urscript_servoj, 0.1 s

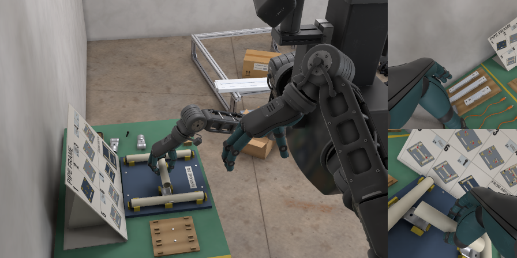R joints -15 24 1 130 17 -75 13, 425 -281 829, 1 0 -100, 100 4 1, 22, tips 15 28 124, 24 65 125, 7 66 125, -10 42 56. L joints 120 71 -56 135 108 -110 66, 293 246 1296, 0 0 -100, -100 0 0, 96, tips 15 12 123, 21 -106 124, 4 -106 125, -13 -107 122. Torso joints 338. Base. Camera 544 908 1848, -15 -80 -58, -99 17 2
servoj([-0.2630, 0.4190, 0.0130, 2.2726, 0.2955, -1.3168, 0.2304]) # right
rq_move(196) # right
set_thumb([0.015, 0.028, 0.124]) # right
set_index([0.024, 0.065, 0.125]) # right
set_middle([0.007, 0.066, 0.125]) # right
set_ring([-0.010, 0.042, 0.056]) # right
servoj([2.0895, 1.2457, -0.9726, 2.3568, 1.8914, -1.9279, 1.1586]) # left
rq_move(0) # left
set_thumb([0.015, 0.012, 0.123]) # left
set_index([0.021, -0.106, 0.124]) # left
set_middle([0.004, -0.106, 0.125]) # left
set_ring([-0.013, -0.107, 0.122]) # left
set_torso([0.338])
set_base([0.000, 0.000, 0.0000])

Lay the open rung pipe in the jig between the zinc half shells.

servoj([-0.2727, 0.4276, 0.0293, 2.2511, 0.3048, -1.2972, 0.2199]) # right
rq_move(235) # right
set_thumb([0.017, 0.049, 0.117]) # right
set_index([0.022, 0.055, 0.122]) # right
set_middle([0.006, 0.056, 0.121]) # right
set_ring([-0.010, 0.043, 0.056]) # right
